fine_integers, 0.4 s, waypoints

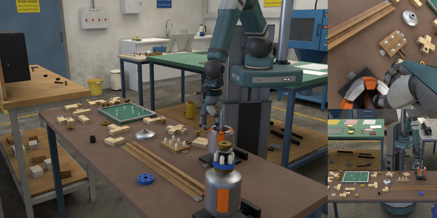R 397 -282 131, 49 35 -80, -65 -47 -60, 21, tips 15 38 124, 22 73 98, 5 75 103. Base. Camera 1526 -570 569, -95 7 -29, 8 100 -2
39741,-28210,13089,-22597,11588,-3858,2106,1500,3805,12443,2236,7315,9821,477,7508,10311,0,0,0

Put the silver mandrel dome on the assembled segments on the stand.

39670,-28342,27556,-22598,11585,-3864,2282,1483,3703,12488,2234,7322,9816,478,7515,10305,-1,0,2
